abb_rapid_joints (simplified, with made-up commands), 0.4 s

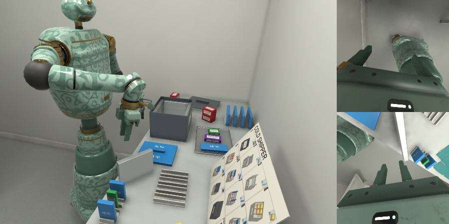R joints 95 58 -103 95 125 -112 28, 435 -370 1059, -17 -14 -97, 72 -69 -2, 34. L joints -10 36 -29 107 51 -93 62, 237 267 763, -1 0 -100, 0 -100 0, 110. Torso joints 440. Base. Camera 763 -996 1498, -21 88 -44, 97 24 2
T_ROB_R: MoveAbsJ [94.6,57.6,-102.7,95.4,125.5,-111.6,27.6], v10, fine, tool0;
T_ROB_R: g_MoveTo 33.8;
T_ROB_L: MoveAbsJ [-10.1,35.7,-29.0,107.4,51.3,-93.0,62.1], v10, fine, tool0;
T_ROB_L: g_MoveTo 110.0;
Set_torso [440.3];
Set_base [0.0,0.0,0.0];

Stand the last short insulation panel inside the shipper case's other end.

T_ROB_R: MoveAbsJ [90.8,58.3,-99.6,93.1,120.5,-105.3,20.3], v60, fine, tool0;
Set_base [0.0,0.1,0.0];
